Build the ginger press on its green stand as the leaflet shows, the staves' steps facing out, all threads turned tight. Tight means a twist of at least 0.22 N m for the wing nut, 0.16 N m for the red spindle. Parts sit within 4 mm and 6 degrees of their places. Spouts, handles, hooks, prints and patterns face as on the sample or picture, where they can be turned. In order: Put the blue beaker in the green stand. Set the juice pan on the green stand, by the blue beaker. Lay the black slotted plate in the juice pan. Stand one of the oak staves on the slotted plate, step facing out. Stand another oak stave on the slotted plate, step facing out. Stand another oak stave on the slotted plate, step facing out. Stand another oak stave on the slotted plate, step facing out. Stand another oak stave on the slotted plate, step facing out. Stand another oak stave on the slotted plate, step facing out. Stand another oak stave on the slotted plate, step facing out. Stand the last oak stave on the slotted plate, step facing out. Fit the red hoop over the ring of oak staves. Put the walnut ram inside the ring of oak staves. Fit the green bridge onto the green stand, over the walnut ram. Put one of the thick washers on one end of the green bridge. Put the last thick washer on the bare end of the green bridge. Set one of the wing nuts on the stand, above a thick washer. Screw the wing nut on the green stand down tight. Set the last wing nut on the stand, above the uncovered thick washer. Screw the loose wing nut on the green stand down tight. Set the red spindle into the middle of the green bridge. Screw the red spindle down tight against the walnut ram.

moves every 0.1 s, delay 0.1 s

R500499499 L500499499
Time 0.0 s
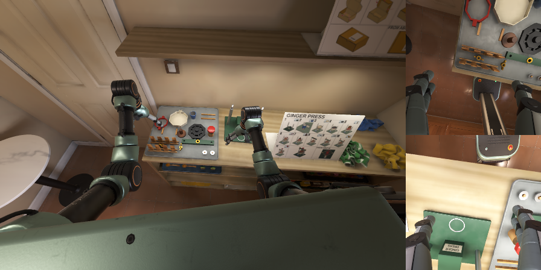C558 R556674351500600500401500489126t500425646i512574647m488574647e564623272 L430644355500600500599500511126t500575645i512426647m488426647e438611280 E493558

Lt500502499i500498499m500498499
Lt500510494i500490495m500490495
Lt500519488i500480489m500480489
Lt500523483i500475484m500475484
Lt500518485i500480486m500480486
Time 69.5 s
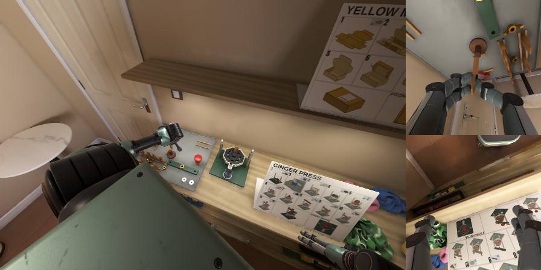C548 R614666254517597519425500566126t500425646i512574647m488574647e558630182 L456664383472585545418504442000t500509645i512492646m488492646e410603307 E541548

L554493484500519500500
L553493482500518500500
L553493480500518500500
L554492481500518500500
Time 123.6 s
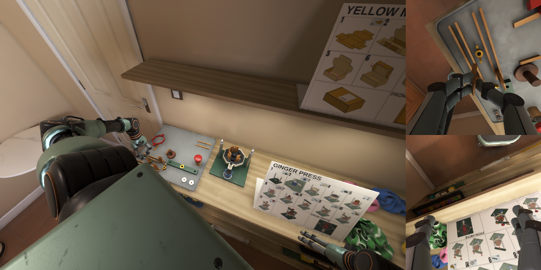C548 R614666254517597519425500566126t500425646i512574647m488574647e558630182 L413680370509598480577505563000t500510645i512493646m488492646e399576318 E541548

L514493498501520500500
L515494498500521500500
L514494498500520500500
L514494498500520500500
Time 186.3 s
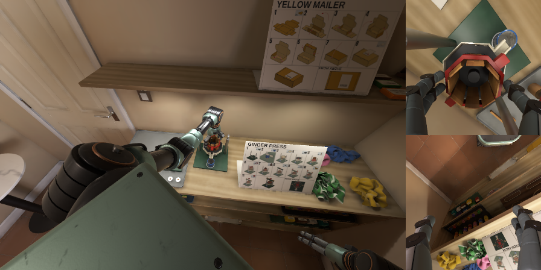C548 R614666254517597519425500566126t500425646i512574647m488574647e557630181 L519675395501600502419502442101t500561645i512443647m488443647e478609325 E541548

hold
Lt500499500
L500493499
L500486499
L499479499
L498474498
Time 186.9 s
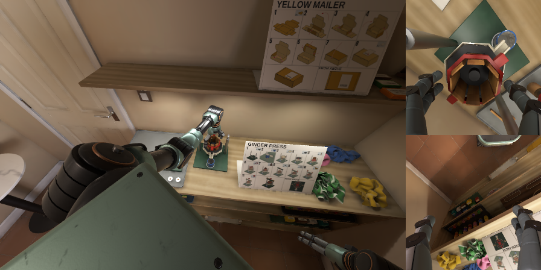C548 R614666254517597519425500566126t500425646i512574647m488574647e557630181 L519673395501600502419502442104t500561645i512440647m488440647e478609325 E541548

L494470495
L487468491
L474474483499499500500
L462484475t500498500i500501500m500502500
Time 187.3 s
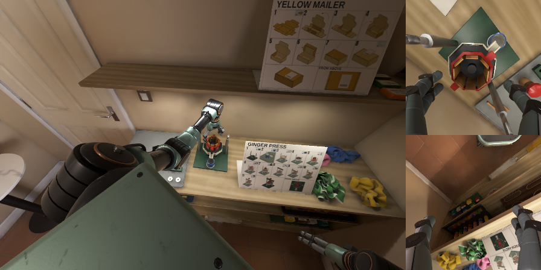C548 R614666254517597519425500566126t500425646i512574647m488574647e557630181 L517662393501600502419502442104t500561645i512440647m488440647e473610325 E541548

L453494471499499500500t500490500i500509500m500510500
L451501472500498500500t500488500i500511500m500512500
L449506475t500490500i500511500m500512500
L448509480499498500500t500494500i500511500m500512500
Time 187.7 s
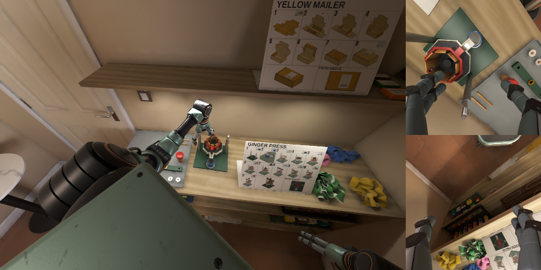C548 R614666254517597519425500566126t500425646i512574647m488574647e558630181 L500658383501600502420502440089t500553645i512447647m488447647e452615320 E541548

L448512487499498500500t500496500i500511500m500512500
L446516492499497501500t500496500i500511500m500512500
L448517497499497500500t500494500i500512500m500512500
L447518500499497500500t500492500i500512500m500512500
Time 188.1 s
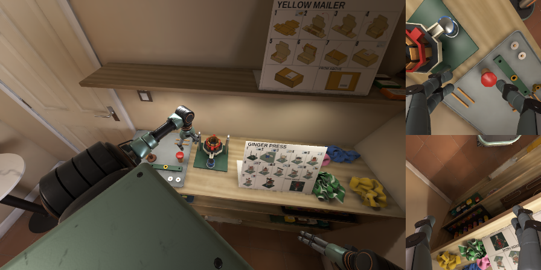C548 R614666254517597519425500566126t500425646i512574647m488574647e558630182 L479663377501600501422501438070t500547645i512459647m488461647e426608317 E541548

L446518501500497500500t500491500i500512500m500506500
L448517502500498500500t500488500i500506500m500505500
L446516502500498500500t500488500i500505500m500504500
L446514503500498500500t500499500m500503500
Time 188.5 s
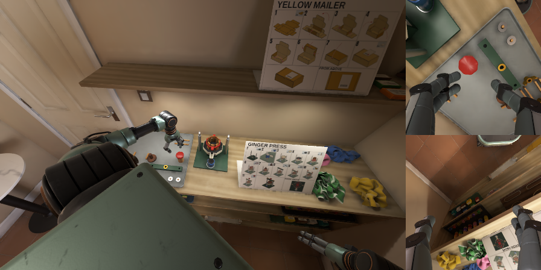C548 R614666254517597519425500566126t500425646i512574647m488574647e558630182 L457671378500600501424501435049t500537645i512472647m488471647e409593317 E541548

L445512503500498500500t500496499i500506499m500506499
L446509503500498500500t500496500i500501500m500501500
L445509503500498501500t500493499i500503499m500503499
L445510503t500500501i500498500m500499500
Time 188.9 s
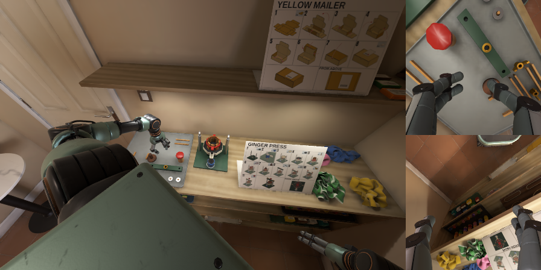C548 R614666254517597519425500566126t500425646i512574647m488574647e558630182 L435677380501600500426501433038t500531645i512476647m488475646e401579318 E541548

L452514503500499500500t500499500
L462518502500499500500
L476521500
L490518499t500499500
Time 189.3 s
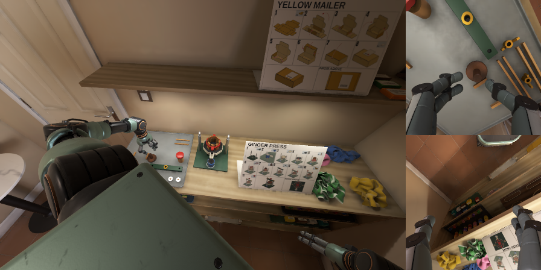C548 R614666254517597519425500566126t500425646i512574647m488574647e558630182 L415683382501600500427501431036t500528645i512474646m488475646e401580317 E541548

L498511499
hold
hold
L500499498
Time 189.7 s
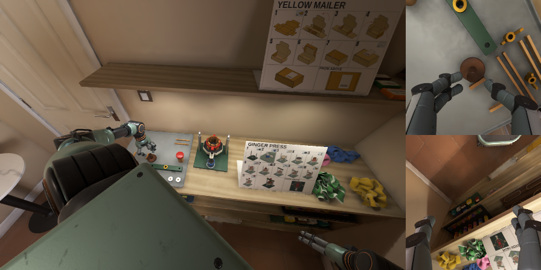C548 R614666254517597519425500566126t500425646i512574647m488574647e558630182 L412689382500600500428500431036t500527645i512474646m488475646e403587315 E541548

hold
L500503498
L501508498t500499500i500501500m500501500
L500512498t500495500i500505500m500504500
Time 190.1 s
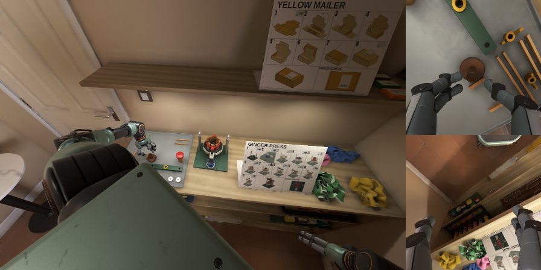C548 R614666254517597519425500566126t500425646i512574647m488574647e558630182 L412689382500600500427500431036t500527645i512474646m488475646e404588315 E541548

L500511499
L500508498t500495500i500505500m500504500
Lt500495500i500505500m500504500
L500499499t500495500i500505500m500504500
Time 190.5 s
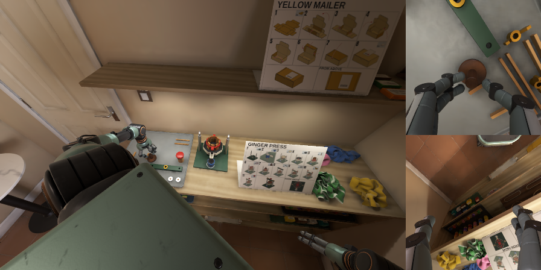C548 R614666254517597519425500566126t500425646i512574647m488574647e558630182 L412694381500600500428500431027t500523645i512479646m488478646e407593314 E541548

Lt500496500i500505500m500504500
Lt500496500i500505500m500504500
Lt500496500i500505500m500504500
Lt500495500i500502500m500504500
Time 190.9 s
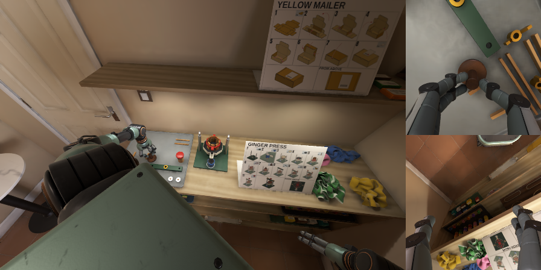C548 R614666254517597519425500566126t500425646i512574647m488574647e558630182 L412694382500600500427500431018t500518645i512484647m488483646e407594314 E541548

Lt500501500i500499500m500504500
Lt500498499i500503499m500501500
Lt500492497i500508497m500505498
Lt500487495i500511496m500507497
hold
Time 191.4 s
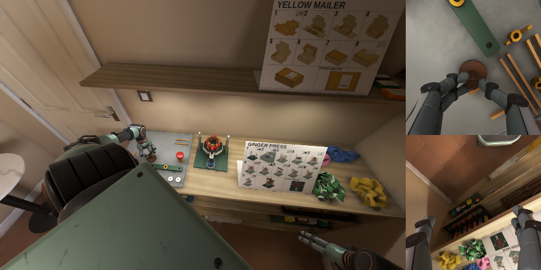C548 R614666254517597519425500566126t500425646i512574647m488574647e558630182 L412694382500600500428500431013t500516645i512486647m488486646e407594314 E541548

hold
L501492498
L503485498m500507498
L508480500500499500500
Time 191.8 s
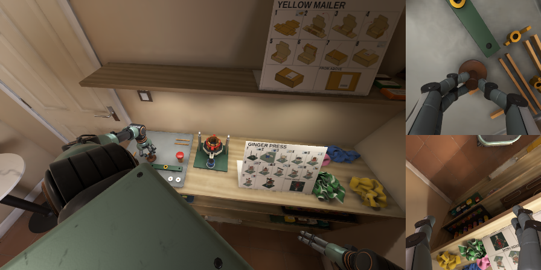C548 R614666254517597519425500566126t500425646i512574647m488574647e558630182 L412693382500600500428500431012t500515645i512486646m488486646e406593314 E541548

L517479500500498500500
L530478501500498500500
L542478501500497500500
L550478500500496500500
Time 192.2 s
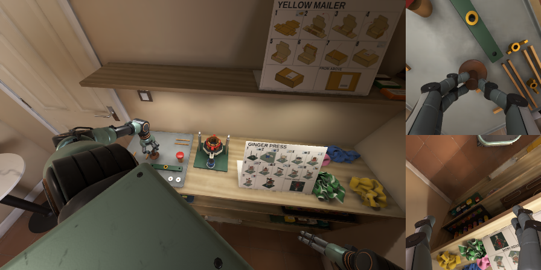C548 R614666254517597519425500566126t500425646i512574647m488574647e558630182 L421685382500600500429500429012t500515645i512486646m488486646e403586316 E541548

L553477498500496499500
L552476493500496499500
L551473489500496500500
L550471486500495500500
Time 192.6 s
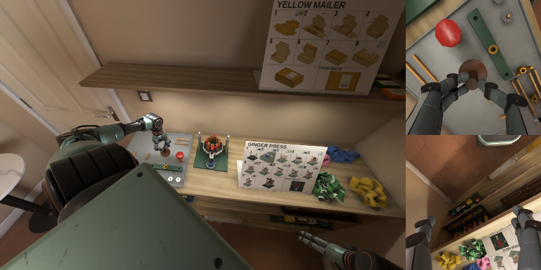C548 R614666254517597519425500566126t500425646i512574647m488574647e558630182 L442676381500600500433500425012t500515645i512486646m488486646e404586317 E541548

L549471484500495499500
L550471484500496499500
L551472486500496500500
L552474492500495500500
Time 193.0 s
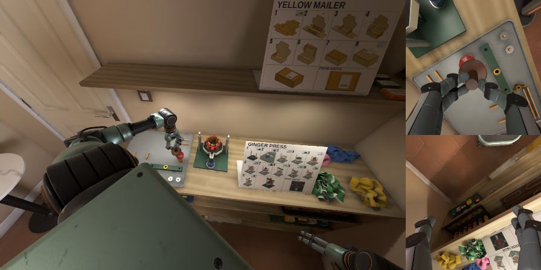C548 R614666254517597519425500566126t500425646i512574647m488574647e558630182 L463664376500600501438501421012t500515645i512486646m488486646e408590318 E541548

L553477498500495500500
L553481506500496500500
L553484512500496500500
L553488518500496500500
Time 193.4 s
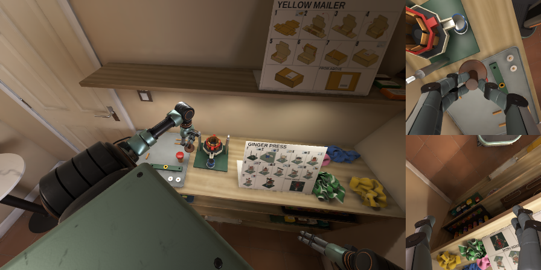C548 R614666254517597519425500566126t500425646i512574647m488574647e558630182 L484656377500600501444501417012t500515645i512486646m488486646e427607319 E541548

L551491522500496500500m500508497
L550494525500496500500t500488495i500510496m500509496
L549497527501497500500t500486494i500512496m500510496
L543501524501497500500t500485493i500513495m500511495
